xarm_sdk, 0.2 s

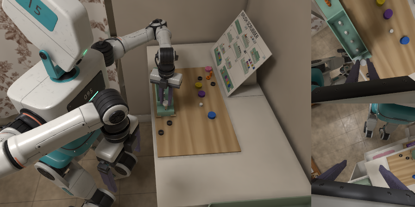R 400 -184 284, 0 0 -100, 0 100 0, 128. L 338 264 98, 0 0 -100, 99 11 0, 27. Base. Camera 641 -458 926, -30 61 -73, 91 42 -2
right.set_servo_cartesian([400.1, -183.6, 284.2, 179.9, 0.0, 179.9])
right.set_gripper_position(850)
left.set_servo_cartesian([337.9, 263.9, 98.1, -179.8, 0.1, 96.2])
left.set_gripper_position(177)
base.move(0.0, 0.0, 0.0)

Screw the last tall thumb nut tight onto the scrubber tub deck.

left.set_servo_cartesian([337.9, 263.9, 93.1, -179.9, 0.1, 96.2])
left.set_gripper_position(1)
base.move(-0.1, 0.0, 0.0)
